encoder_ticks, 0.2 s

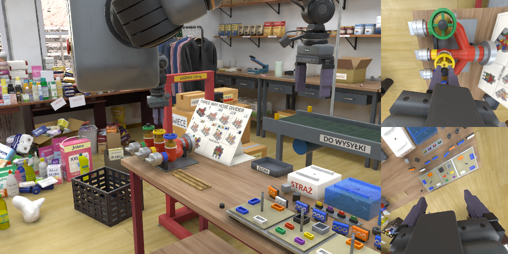R joints 116 15 -113 86 -76 26 160, 529 -78 453, 0 0 -100, 0 -100 0, 94. L joints -43 94 5 73 -55 13 173, 290 714 209, 0 0 -100, 100 8 0, 18. Torso joints 654. Base. Camera -109 -877 606, 32 91 -25, 94 -34 -2
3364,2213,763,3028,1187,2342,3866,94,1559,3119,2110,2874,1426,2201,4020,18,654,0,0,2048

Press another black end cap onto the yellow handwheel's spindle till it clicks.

3362,2213,763,3028,1187,2340,3866,94,1502,3117,2165,2871,1428,2199,4018,0,656,0,0,2048
